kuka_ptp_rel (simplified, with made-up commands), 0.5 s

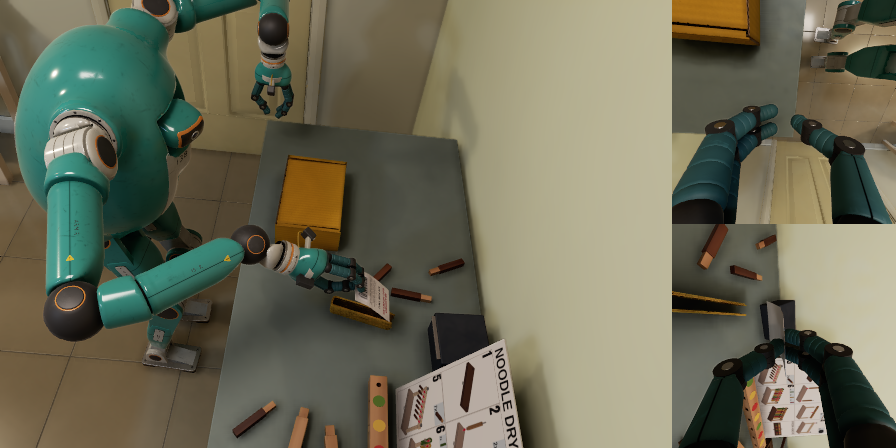R joints 34 86 -24 119 37 -44 59, 572 -371 1036, 88 5 -47, 47 2 88, 0, tips 0 -7 144, 12 6 146, -12 5 147. L joints 82 65 -53 131 97 -99 84, 339 165 1001, 1 0 -100, -100 -1 -1, 14, tips 0 16 145, 12 -15 147, -12 -15 147. Torso joints 473. Base. Camera 475 -974 1956, 4 63 -77, 99 6 10

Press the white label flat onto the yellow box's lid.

R: PTP_REL {A1 8.32, A2 -15.49, A3 -6.07, A4 12.75, A5 -16.04, A6 -23.57, A7 7.66}
R: SET_index({index_x 0.0, index_y -1.1, index_z -0.9})
L: PTP_REL {A1 0.02, A2 0.01, A3 0.01, A4 0.06, A5 0.02, A6 0.00, A7 0.06}
L: GRIP(14.4)
